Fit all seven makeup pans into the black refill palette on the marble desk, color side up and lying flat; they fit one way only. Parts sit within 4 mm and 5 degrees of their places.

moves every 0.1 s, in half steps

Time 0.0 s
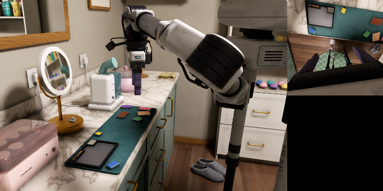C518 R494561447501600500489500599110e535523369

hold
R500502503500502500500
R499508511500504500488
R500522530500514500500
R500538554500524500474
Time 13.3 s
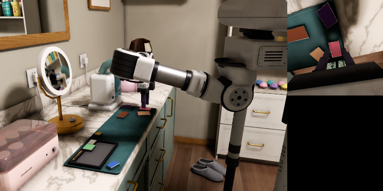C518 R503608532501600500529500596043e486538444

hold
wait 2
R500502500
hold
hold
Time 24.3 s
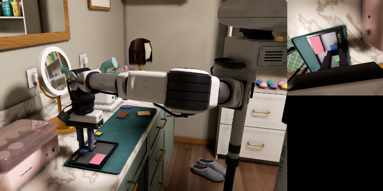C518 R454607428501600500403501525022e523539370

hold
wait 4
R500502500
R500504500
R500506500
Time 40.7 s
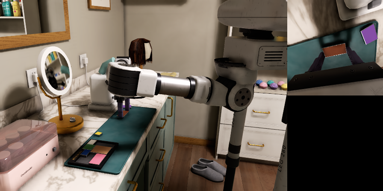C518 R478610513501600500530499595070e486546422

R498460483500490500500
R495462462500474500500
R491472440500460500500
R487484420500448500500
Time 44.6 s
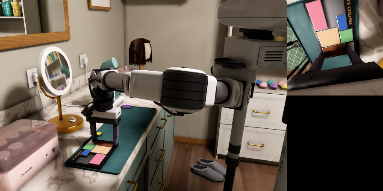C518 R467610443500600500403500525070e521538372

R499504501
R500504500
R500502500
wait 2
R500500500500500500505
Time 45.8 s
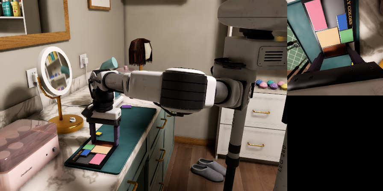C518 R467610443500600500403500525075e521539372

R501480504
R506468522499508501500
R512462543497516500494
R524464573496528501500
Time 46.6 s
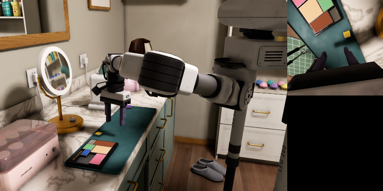C518 R474601468498600496417500556054e508532386

R527500619497544503494
R523500617496544504500
R519500618497544506500
R517500620497546506500
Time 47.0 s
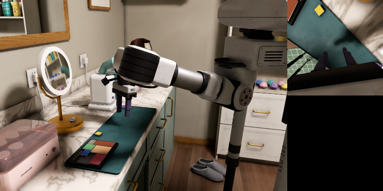C518 R479601492493600494438500579048e496532406

R513500621498546504500
R509500622497544506500
R506502622500544506500
R504510621500544506500
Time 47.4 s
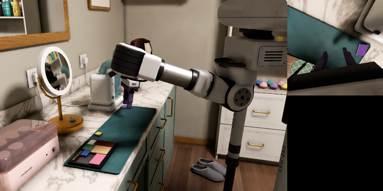C518 R482601517488599495466501594048e488533429

R502518618500544506500
R501524602500538506500
R499526579501528504500
R498522545501516504500
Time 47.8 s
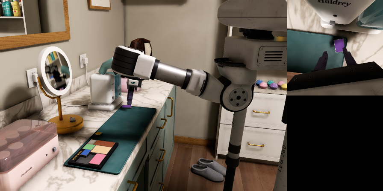C518 R482605538484599498492500600048e486537448

R499518520
R500510503
R500506500
hold
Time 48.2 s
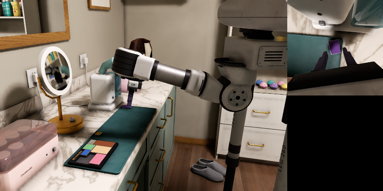C518 R482608540483598499495500600048e486539451

hold
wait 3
R500506500500504500500
R499514499
R499518499500504500500
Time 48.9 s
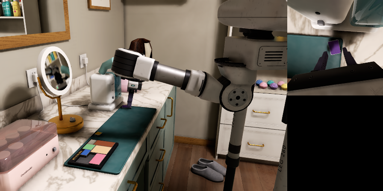C518 R482609540483598499496500600048e486539451

R500516500500502500483
hold
R500504500
R500502500
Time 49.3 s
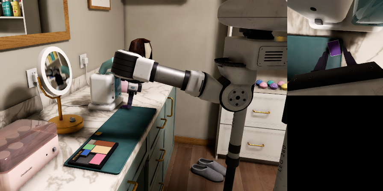C518 R482611540483598500497500600048e486540451

hold
hold
hold
hold
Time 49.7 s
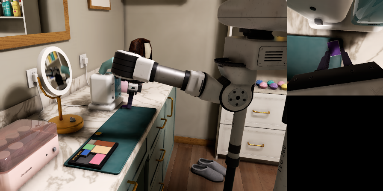C518 R482612540483598500497500600035e486540451

hold
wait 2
R500490500
R499478499
R500466492
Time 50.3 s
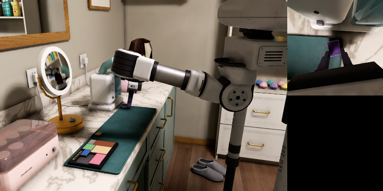C518 R482609540483598500497500600034e486539450

R504460478
R508462447500504500500
R512470416500506500500
R513484390500506500500
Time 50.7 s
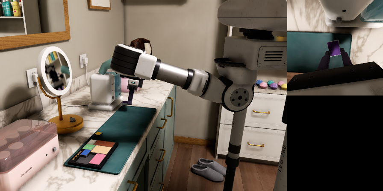C518 R484602527482598500500500600034e487535440

R514494379500506500500
R513500377499508499500
R510502377499508499500
R505500379499508499500
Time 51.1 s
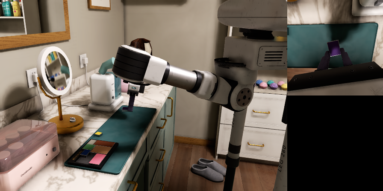C518 R486602502483598501505500600034e492533415

R500500378500508500500
R493500379500508500500
R488500381497508500500
R483500383497506500500
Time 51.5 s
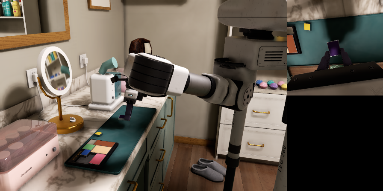C518 R484602478483598502511500599034e504534390

R477500386499506499500
R470500387500508500500
R465502388500508500500
R458500389499508501500
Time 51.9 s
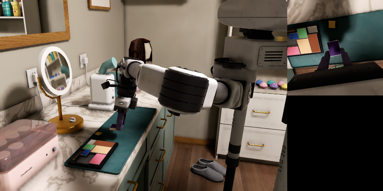C518 R478602455483599504516499599034e521539372

R453500392497506500500
R447500391497506500500
R445500393499508499500
R441500394500508500500
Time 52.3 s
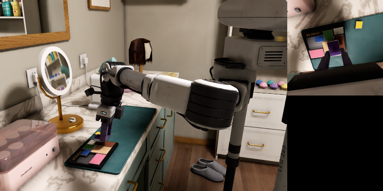C518 R467602434484599504522500598034e534543363

R441504400500508500500
R449514414499506501500
R461522433499504501500
R476522462
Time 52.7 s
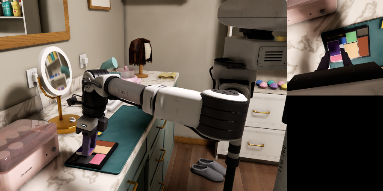C518 R457605418484599505525500597034e538547360

R488518484
hold
R500504500
hold
hold
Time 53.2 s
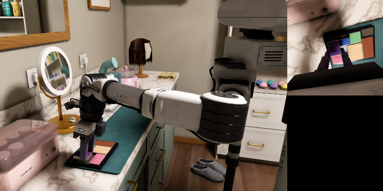C518 R456607417483599504525500597034e538549359

R500500500
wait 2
R500502500500502500500
R501506499
R501510499
R501508499
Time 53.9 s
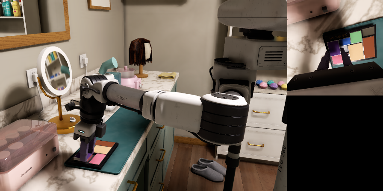C518 R456608416483599504526500597034e539549359

R503506500
R504506502
R504506502
R501506501
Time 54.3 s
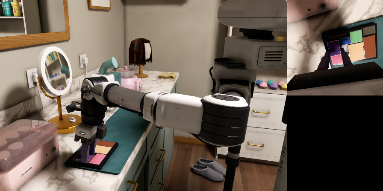C518 R457609417483599504526500597034e539550359

R499506499
R497506497
R497504497
R499504499
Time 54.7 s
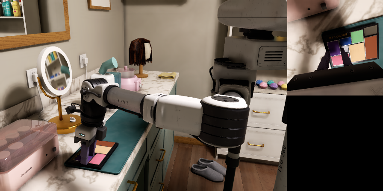C518 R457610416484599505526500597034e539551359

hold
hold
hold
R499500499500500500505
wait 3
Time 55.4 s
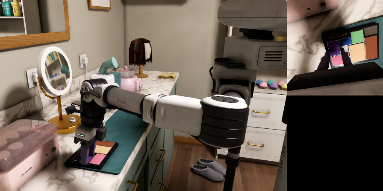C518 R457610416484599505526500597039e539551359

hold
hold
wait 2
R501492501
R500480506
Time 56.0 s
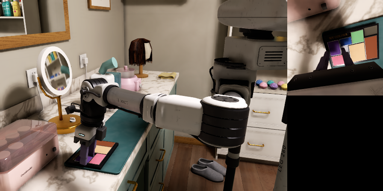C518 R457609416483599504526500597039e539551359

R500468521499502499500
R499462544499506496497
R501466575498510491500
R498472599498512489500
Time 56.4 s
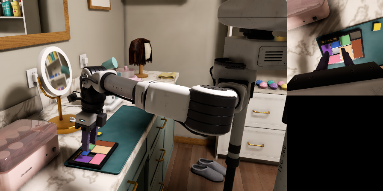C518 R457602427487599504531500595039e533546362

R501484613498512489500
R500496616498512489500
R502510618495514488500
R499518615495514488500
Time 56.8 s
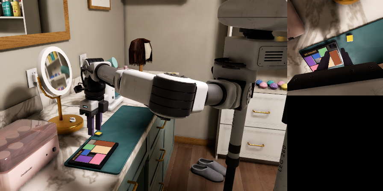C518 R457602451496600501539500592036e516543375

R500524598496512490500
R500526574499508493500
R500522541500504497500
R501518518
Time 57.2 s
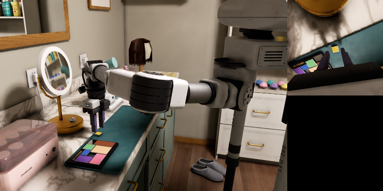C518 R457607463500600500543500590036e504544386

R500512506
hold
hold
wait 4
R500508497
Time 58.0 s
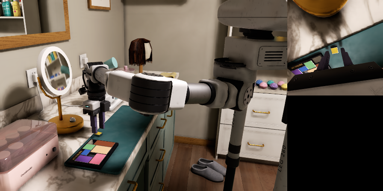C518 R457608464500600500544500590036e504545386

R500514497
R500516497
R499512499500502500483
R499510499
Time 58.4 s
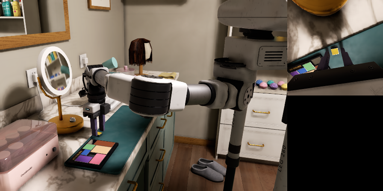C518 R457611464500600500544500590036e504546386

R500506500
hold
hold
hold
R500490500
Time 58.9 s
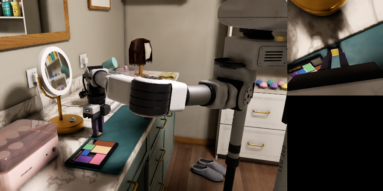C518 R457611463500600500544500590022e504547386

R500480500
R500466492500498500500
R501460480499496499500
R502462452499492499500
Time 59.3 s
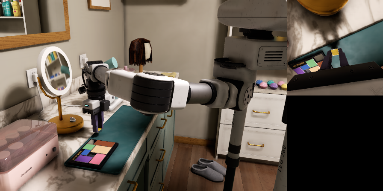C518 R457606462500600500543500590022e505544385

R503472427500490500500
R504484404500486500500
R505494395500486500500
R506500391500484500500
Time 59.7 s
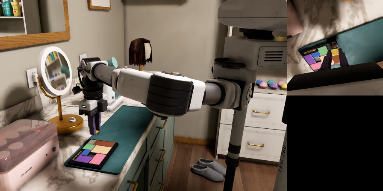C518 R458602444500600500535500594022e516542375

R506504394500484500500
R504512410499486499500
R503522429499490499500
R502524460
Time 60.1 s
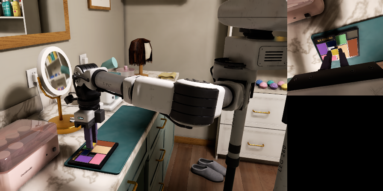C518 R459604426501600500526500597022e527544366

R501518483
R500510497
hold
R500502500
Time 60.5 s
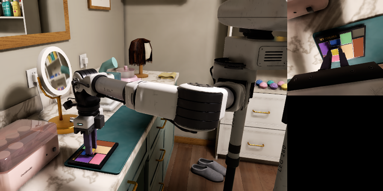C518 R459607424501600500526500597022e528546365

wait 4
R500502500
R500506500
R500508500
R500510500
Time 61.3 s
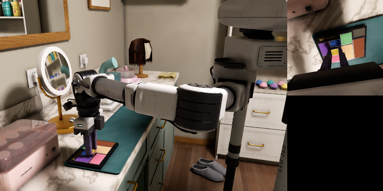C518 R459608424501600500526500597022e528546365

R500510500
R500510500
R500508500
hold
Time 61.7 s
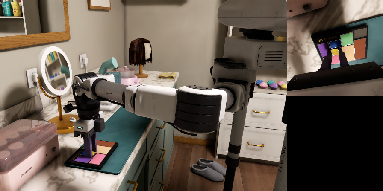C518 R459609424501600500526500597022e528547365

R500502500
hold
hold
R500500500500500500505
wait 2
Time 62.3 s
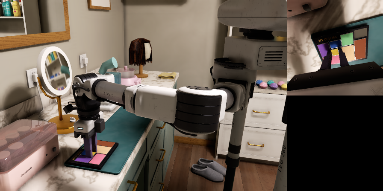C518 R459610424501600500526500597028e528547365

hold
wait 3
R500490500
R501478501500500500524
R501460504
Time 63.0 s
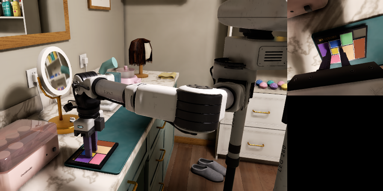C518 R459608424501600500526500597027e528546365

R501448510500500500540
R501436516500500500540
R501430518500500500540
R499430520500500500540
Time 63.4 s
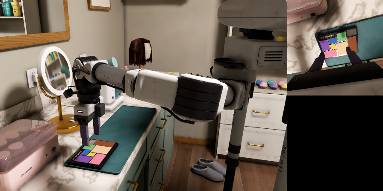C518 R459596426500600500526500597076e527540367

R499438520500500500534
R501454516
R501470510
R501484504
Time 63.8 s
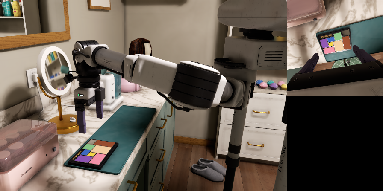C518 R459585430500600500526500597110e526535369

R500494503
hold
hold
hold
